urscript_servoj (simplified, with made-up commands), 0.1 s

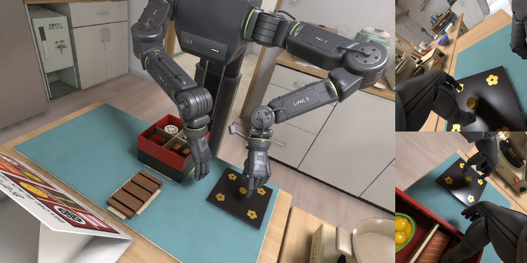R joints 74 -19 -95 48 83 -68 -18, 464 190 804, -3 -41 -91, 7 91 -41, 81, tips 15 -8 104, 18 89 104, 4 89 105, -10 90 102, -24 87 86. L joints 100 74 -140 123 24 -61 110, 423 362 784, 0 0 -100, -86 -50 0, 34, tips 12 -7 105, 13 -72 106, 5 -36 62, -9 -34 55, -18 -33 50. Torso joints 681. Base. Camera 927 381 1281, -75 -31 -59, -48 86 17
right: servoj([1.2976, -0.3263, -1.6644, 0.8375, 1.4464, -1.1797, -0.3222])
right: rq_move(0)
right: set_thumb([0.015, -0.008, 0.104])
right: set_index([0.018, 0.089, 0.104])
right: set_middle([0.004, 0.089, 0.105])
right: set_ring([-0.010, 0.090, 0.102])
right: set_little([-0.024, 0.087, 0.086])
left: servoj([1.7401, 1.2832, -2.4416, 2.1513, 0.4137, -1.0621, 1.9169])
left: rq_move(148)
left: set_thumb([0.012, -0.007, 0.105])
left: set_index([0.013, -0.072, 0.106])
left: set_middle([0.005, -0.036, 0.062])
left: set_ring([-0.009, -0.034, 0.055])
left: set_little([-0.018, -0.033, 0.050])
set_torso([0.681])
set_base([0.000, 0.000, 0.0000])

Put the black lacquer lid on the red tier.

right: servoj([1.2915, -0.3850, -1.6414, 0.6812, 1.4674, -1.1854, -0.4275])
right: set_thumb([0.013, -0.009, 0.103])
right: set_index([0.018, 0.088, 0.104])
right: set_middle([0.004, 0.090, 0.105])
right: set_ring([-0.010, 0.089, 0.102])
left: set_index([0.013, -0.071, 0.106])
left: set_middle([0.005, -0.036, 0.061])
left: set_ring([-0.009, -0.035, 0.055])
left: set_little([-0.017, -0.033, 0.050])
set_base([0.000, 0.000, 0.0001])
